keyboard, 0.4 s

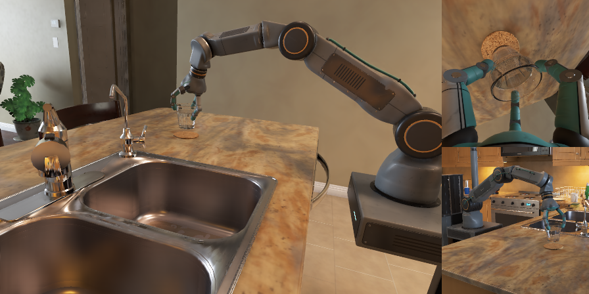R -119 193 1072, -26 91 32, -56 -41 72, 77, tips 0 -49 146, 40 22 146, -39 22 146. Camera 1209, 2 30 95, 100 -6 0

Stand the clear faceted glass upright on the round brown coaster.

> a1 f21 w1 x15
